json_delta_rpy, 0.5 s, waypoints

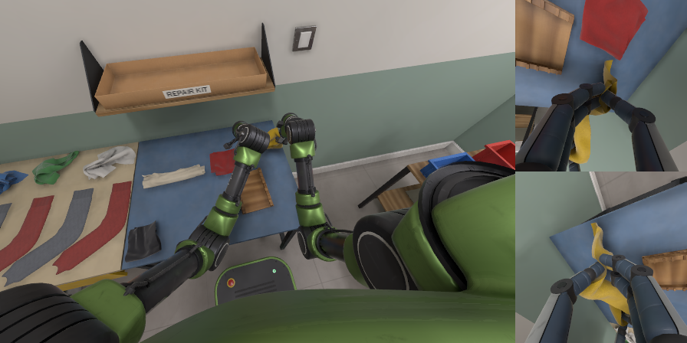R 615 -242 938, 37 9 -92, -90 29 -33, 0, tips 0 -3 145, 12 6 147, -12 4 147. L 615 -84 939, 37 -7 -93, 87 36 33, 0, tips 0 7 146, 12 -3 146, -12 -4 147. Base. Camera 100 -17 1550, 51 -12 -85, -23 -97 0

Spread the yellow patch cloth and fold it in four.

{"right": {"position": {"x": -0.1, "y": -0.1, "z": 49.5}, "thumb": {"thumb_x": 0.0, "thumb_y": 28.1, "thumb_z": -18.6}, "index": {"index_x": 0.0, "index_y": -22.8, "index_z": -13.4}, "middle": {"middle_x": 0.0, "middle_y": -24.6, "middle_z": -14.3}}, "left": {"position": {"x": 0.5, "y": -0.3, "z": 49.8}, "thumb": {"thumb_x": 0.0, "thumb_y": -29.4, "thumb_z": -18.8}, "index": {"index_x": 0.0, "index_y": 21.5, "index_z": -12.7}, "middle": {"middle_x": 0.0, "middle_y": 24.6, "middle_z": -14.1}}, "base": {"forward": 0.2, "left": -0.1, "turn_left": 0.0}}
